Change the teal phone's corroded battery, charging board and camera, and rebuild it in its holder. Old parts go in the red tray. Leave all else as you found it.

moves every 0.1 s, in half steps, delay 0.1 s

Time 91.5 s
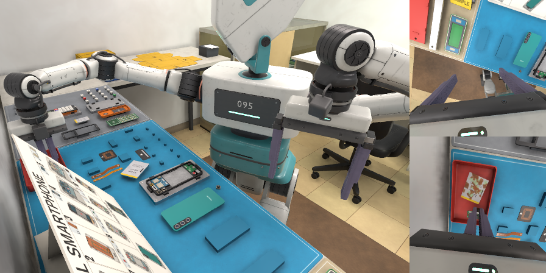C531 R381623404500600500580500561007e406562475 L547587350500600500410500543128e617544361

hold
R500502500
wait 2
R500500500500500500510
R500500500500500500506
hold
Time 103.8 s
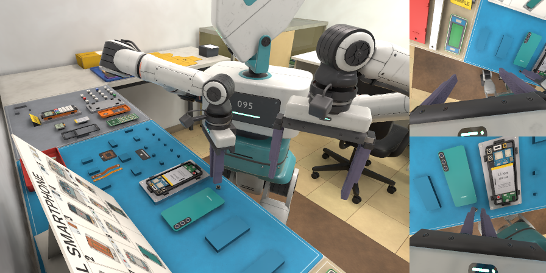C531 R504619392500600500469500595018e437544425 L547587350500600500410500543128e617544361

R500512500
R500504500
hold
hold
R500492500
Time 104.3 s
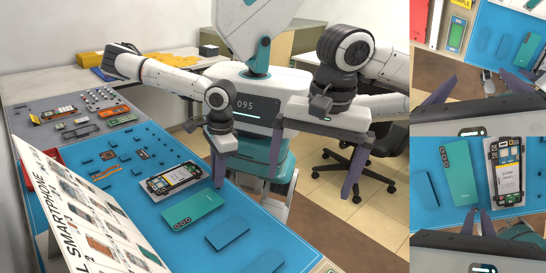C531 R505622391500600500468500595018e438545424 L547587350500600500410500543128e617544361

R500486500500502500500
R500488500500512500500
R501496499500524500500
R503500497500538500500
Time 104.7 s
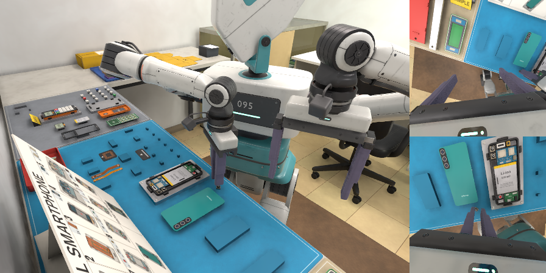C531 R505620391500600500471500596018e438544424 L547587350500600500410500543128e617544361

R504500496500546500500
R503500497500542500500e508482506
R501502499500532500500
R501508499499518499500
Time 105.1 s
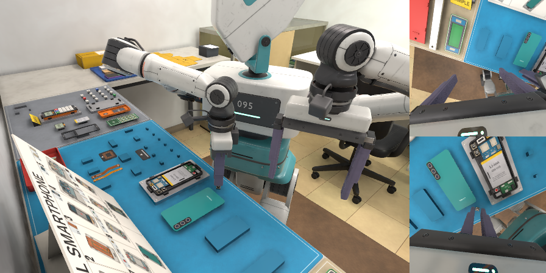C531 R505620391500600500502500600018e440541425 L547587350500600500410500543128e617544361

R500514500
R500510500
R500504500500500500500
hold
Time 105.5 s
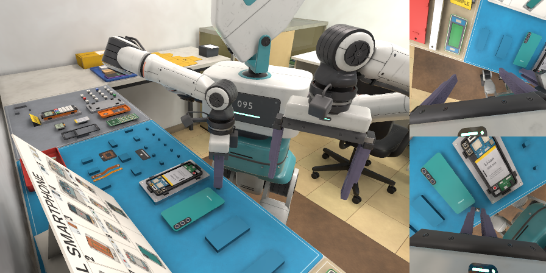C531 R505622391500600500510500600018e440541425 L547587350500600500410500543128e617544361

hold
R500508500500502500500
R503516500
R501518501500502500500
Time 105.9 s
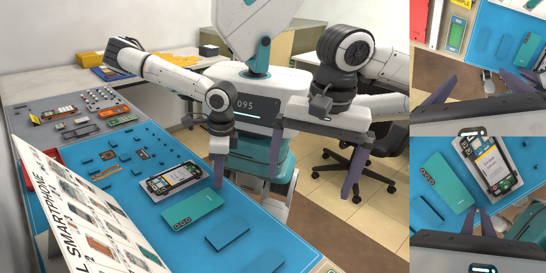C531 R505623391500600500511500599018e440541425 L547587350500600500410500543128e617544361

R500516500
hold
R500502500
R500500500500500500491
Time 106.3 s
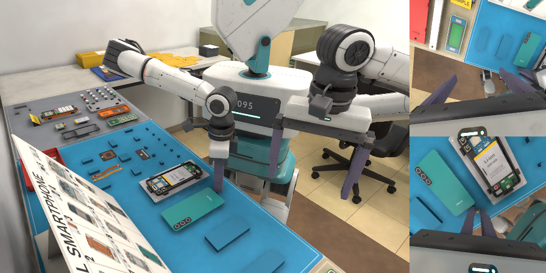C531 R506626391500600500512500599018e440542424 L547587350500600500410500543128e617544361

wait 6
R500500500500500500497
hold
hold
R500488500
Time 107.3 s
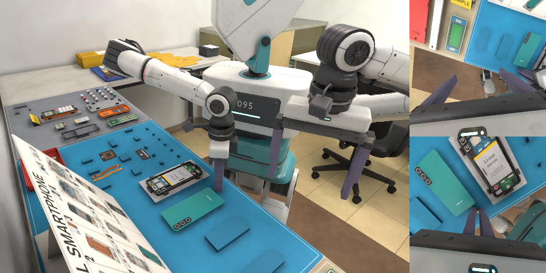C531 R506626391500600500512500599011e440542424 L547587350500600500410500543128e617544361

R497476500
R489464500500492500500
R475460497500484500500
R451474492500468500500
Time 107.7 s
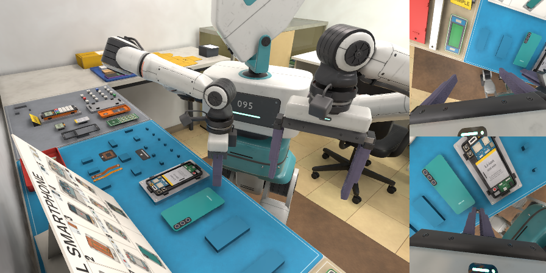C531 R504620390500600500507500600011e439541425 L547587350500600500410500543128e617544361

R427492491500454500500
R410502490501444501500e443532539
R405504489501438501500e446532542
R411504489500442500500e453530540
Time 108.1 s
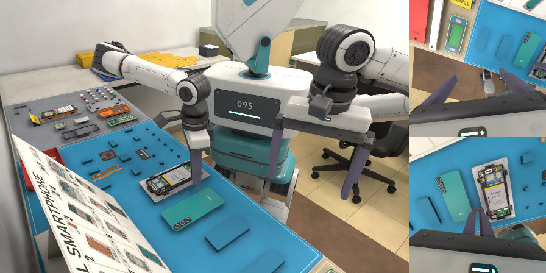C531 R487618388500600500471500596011e428546432 L547587350500600500410500543128e617544361

R420504489499448501500e461528535
R441502494500462503500
R466500497500478503500
R486500497500490500500
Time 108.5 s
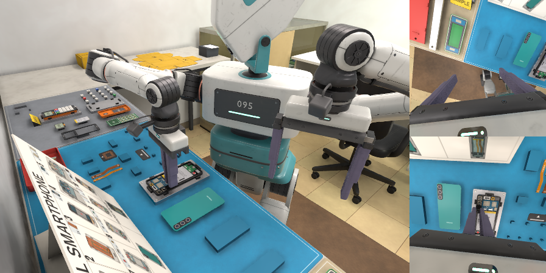C531 R471619387500600500441500581011e419552440 L547587350500600500410500543128e617544361

hold
R500500500500500503500
R500500500500500503500
R500502500
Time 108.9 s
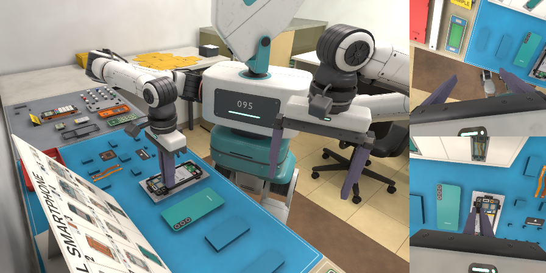C531 R470619386500600500439500579011e419553441 L547587350500600500410500543128e617544361

R500506500
R500510500
R500512500
R501510501
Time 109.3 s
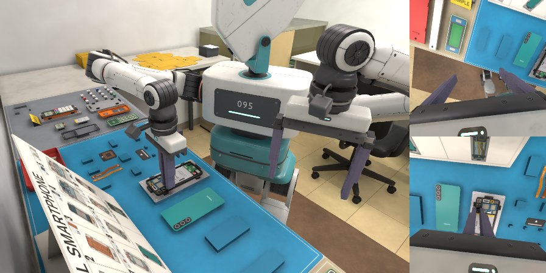C531 R470620386500600500439500579011e419553441 L547587350500600500410500543128e617544361

R501506501
hold
hold
R500500500500500500504
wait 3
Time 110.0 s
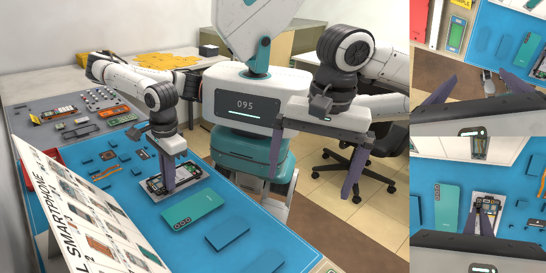C531 R470621386500600500439500579011e419554440 L547587350500600500410500543128e617544361

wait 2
R499498499
R500490500
R500488500
R500492500
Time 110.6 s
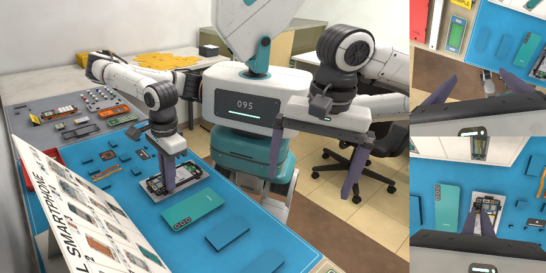C531 R470620386500600500439500579015e419554441 L547587350500600500410500543128e617544361

hold
hold
R500500500500502500485
hold
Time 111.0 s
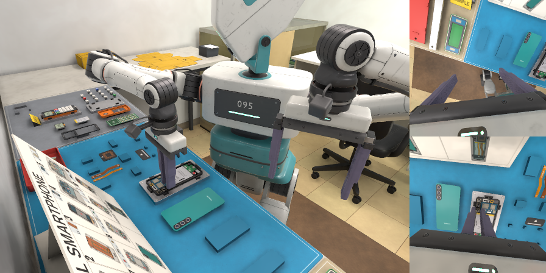C531 R470619386500600500439500579015e419553441 L547587350500600500410500543128e617544361

hold
hold
hold
hold
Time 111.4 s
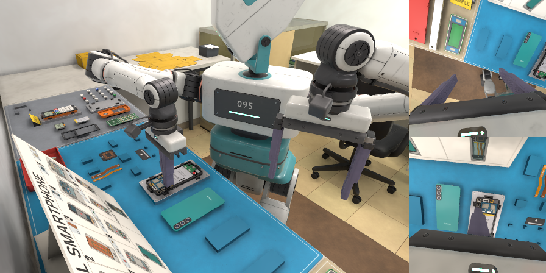C531 R470619386500600500439500579000e419553441 L547587350500600500410500543128e617544361

hold
R500510500
R500518500
R500524500
R500528500
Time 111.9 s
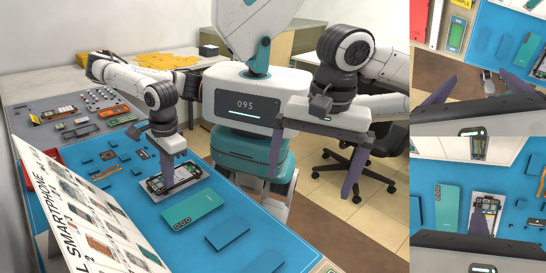C531 R470621386499600500439500579000e418554440 L547586350500600500410500543128e617544361

R500530500
R500528500
R500516500
R500506500
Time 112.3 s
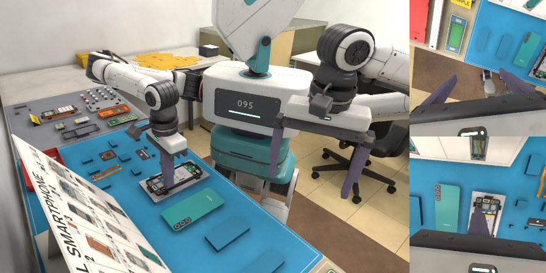C531 R470621386499600499439500580000e418554441 L547587350500600500410500543128e617544361

R500502500
hold
hold
hold
R497492500
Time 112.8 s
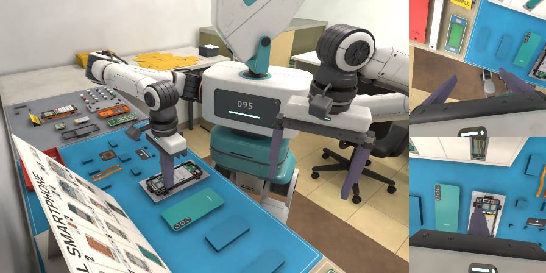C531 R470621386499600500439500579000e418554440 L547587350500600500410500543128e617544361

R493484501500504500540
R482484507499518499540
R464490515499532499540e484496535
R443496522500548500540e478496549
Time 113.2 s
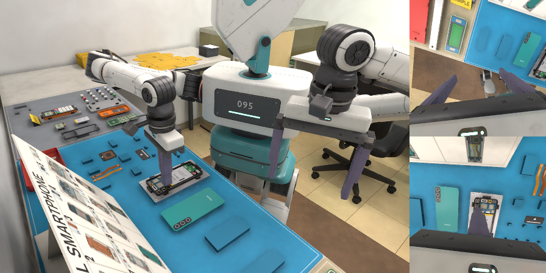C531 R468618387500600500444500583000e418554443 L547587350500600500410500543128e617544361

R430498526500562500540e475504558
R425500529500568500540e475508563
R422500532500568500540
R422500532501568501531
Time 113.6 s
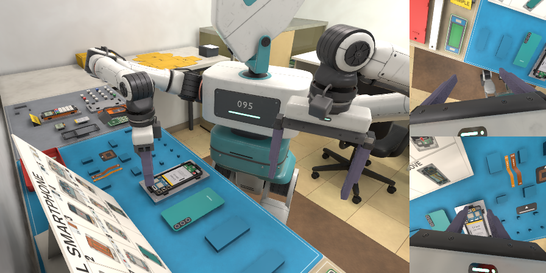C531 R454618393500600499485501599067e412554455 L547587350500600500410500543128e617544361

R422502532503568500500
R423500530500568500500
R423500530500568500500
R426500530501566501500e494512548
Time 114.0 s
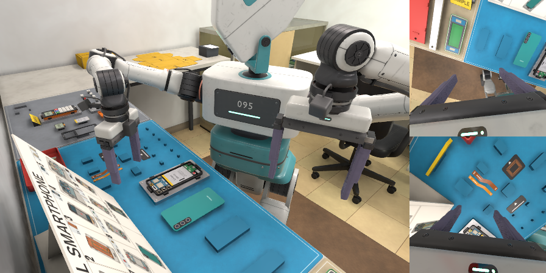C531 R437618400501600500537500593098e408559469 L547587350500600500410500543128e617544361

R430502529501562501500e497510542
R447506521500548503500
R464514512501532501500
R482520507501516501500
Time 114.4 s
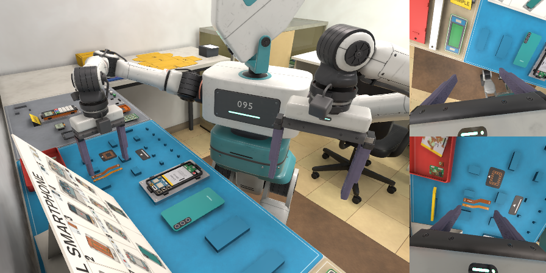C531 R422618406500600500575500567098e407562479 L547587350500600500410500543128e617544361

R494522503
R500514500
hold
hold
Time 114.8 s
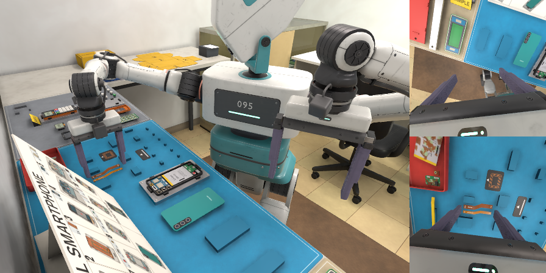C531 R420622406500600500579500561098e406564480 L547587350500600500410500543128e617544361

hold
R500508500
R500518500
R500520500
R500514500
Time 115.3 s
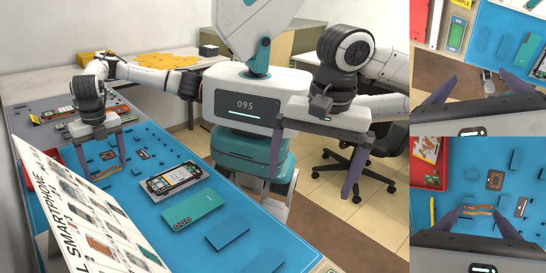C531 R420624406500600500579500561098e406564480 L547587350500600500410500543128e617544361

R500508500
hold
hold
R500500500500500500490
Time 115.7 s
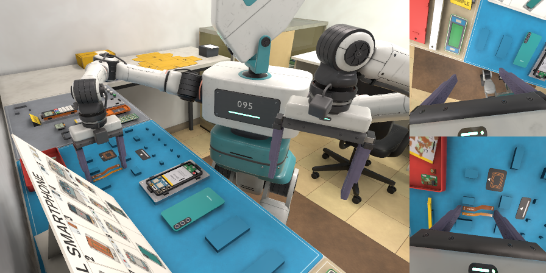C531 R420626406500600500579500561098e406565480 L547587350500600500410500543128e617544361

hold
hold
hold
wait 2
R500490500500500500495
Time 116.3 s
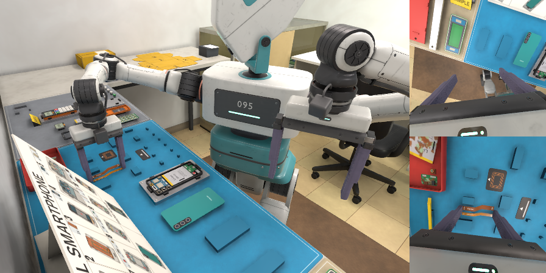C531 R420626406500600500579500561091e406565480 L547587350500600500410500543128e617544361

R503476500
R510464499
R523460497
R545472495
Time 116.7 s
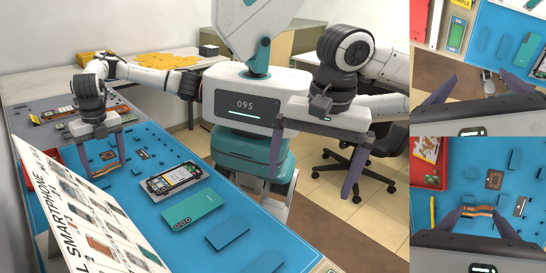C531 R421622406500600500579500561091e406564479 L547587350500600500410500543128e617544361

R571488492e506476477
R585498490e507472470
R593502490e509474461
R598504488e512474452
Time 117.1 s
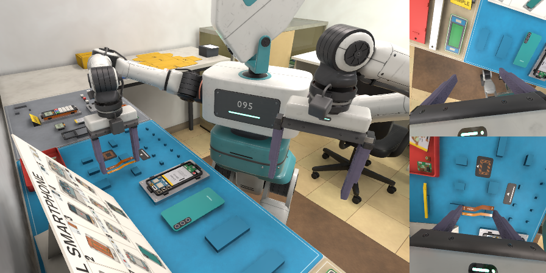C531 R434618405499600500579501561091e408558474 L547587350500600500410500543128e617544361

R596502487e515472449
R596502490e519470445
R596502490e525468442
R588502490
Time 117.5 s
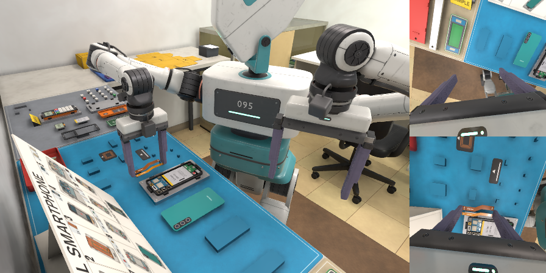C531 R456618402499600500579501561091e411552462 L547587350500600500410500543128e617544361

R575502491
R554502492
R533502496
R516500499
